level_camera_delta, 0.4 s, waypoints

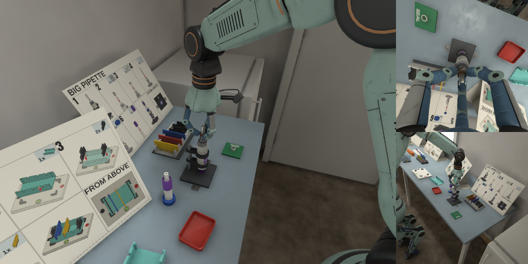R 17 396 518, 0 100 -1, -54 -1 -84, 18, tips 0 -19 144, 14 9 144, -13 8 143. Camera 574, 1 61 80, 100 -1 0

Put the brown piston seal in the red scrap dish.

R500500500500500500512t500497502i506503504m493504503
